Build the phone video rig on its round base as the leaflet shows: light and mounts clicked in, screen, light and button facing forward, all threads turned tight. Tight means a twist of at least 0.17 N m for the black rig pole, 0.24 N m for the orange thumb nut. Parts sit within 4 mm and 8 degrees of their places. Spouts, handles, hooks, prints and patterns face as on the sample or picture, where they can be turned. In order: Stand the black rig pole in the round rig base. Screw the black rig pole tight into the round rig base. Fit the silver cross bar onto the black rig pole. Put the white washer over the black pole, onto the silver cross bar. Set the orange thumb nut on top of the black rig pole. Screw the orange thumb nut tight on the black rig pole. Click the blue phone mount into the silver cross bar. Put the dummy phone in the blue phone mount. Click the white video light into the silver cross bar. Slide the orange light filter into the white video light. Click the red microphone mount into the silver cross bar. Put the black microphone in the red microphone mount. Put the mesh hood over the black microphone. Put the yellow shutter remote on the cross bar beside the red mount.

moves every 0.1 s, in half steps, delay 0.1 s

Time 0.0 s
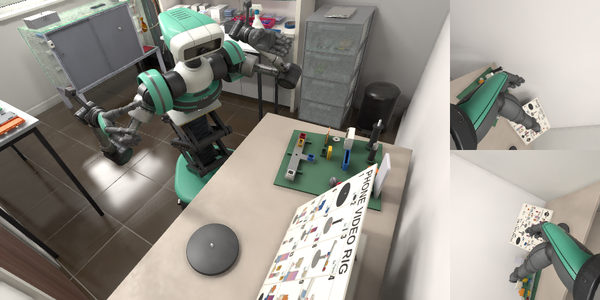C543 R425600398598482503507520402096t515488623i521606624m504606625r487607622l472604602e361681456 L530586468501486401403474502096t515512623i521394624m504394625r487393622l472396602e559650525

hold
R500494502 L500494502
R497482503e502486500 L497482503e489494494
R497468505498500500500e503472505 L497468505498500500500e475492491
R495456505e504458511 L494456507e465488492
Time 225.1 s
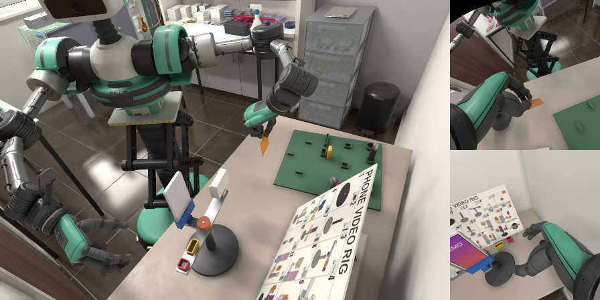C543 R429628319572564525533500406073t514503624i524590626m506591625r490540566l479539560e335600397 L509618388511599513592495461000t515462624i523449625m506448625r490458556l478458551e526582449

L461486471e495522464
L475490482e497508477
L479490485500500500500e497504477
L477490483e497502477
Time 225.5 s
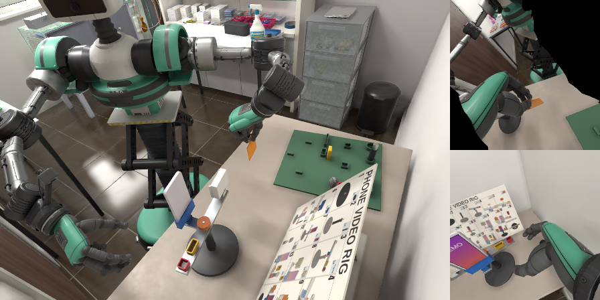C543 R429628319572564525533500406073t514503624i524590626m506591625r490540566l479539560e335600398 L503616383509599513592496461000t515462624i523449625m506448625r490458556l478458551e525585443

L475492482e496498479
L478490481e496496481
L470488477e494498472
L445482460
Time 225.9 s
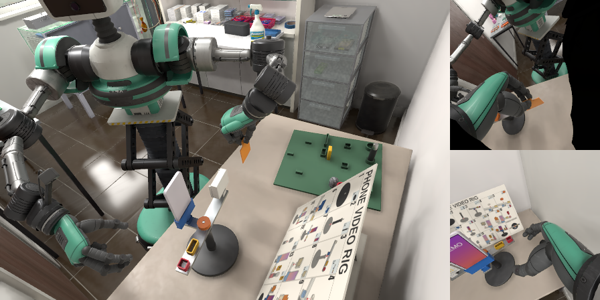C543 R429628318572564525533500406073t514503624i524590626m506591625r490540566l479539560e335600398 L497614379510599513592496461000t515462624i523449625m506448625r490458556l478458551e524585438

L422478442
L414482434
L423494440
L445508460500500502500
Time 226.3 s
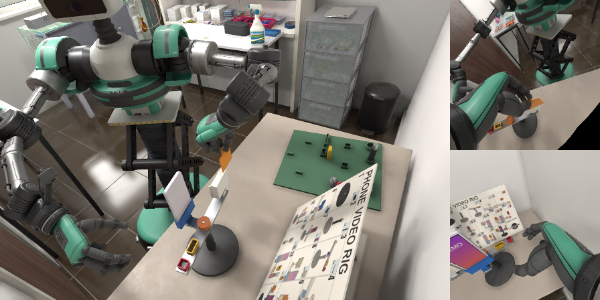C543 R429628318572564525533500406073t514503624i524590626m506591625r490540566l479539560e335600397 L482611367510599513592496461000t515462624i523449625m506448625r490458556l478458551e517587423

L470514479
L489512494
hold
hold
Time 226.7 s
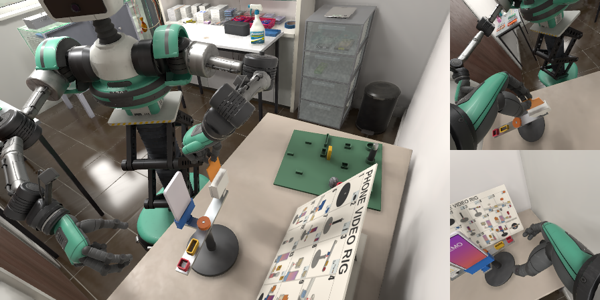C543 R429628319572564525533500406073t514503624i524590626m506591625r490540566l479539560e335600397 L478613364509599513592497461000t515462624i523449625m506448625r490458556l478458551e516588420

hold
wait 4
L502502500501496504500
L502504500503494507500
L502506502502494509500
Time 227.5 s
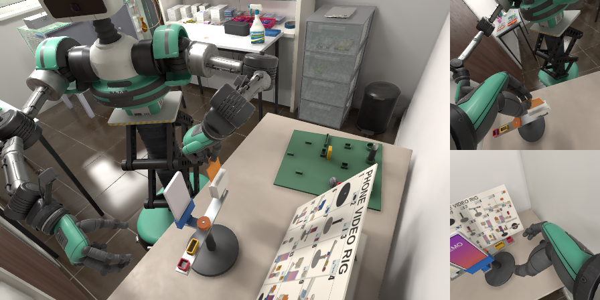C543 R429628318572564525533500406073t514503624i524590626m506591625r490540566l479539560e335600397 L478613364507599514593499463000t515462624i523449625m506448625r490458556l478458551e516588421

L502504502500496508500
hold
hold
hold
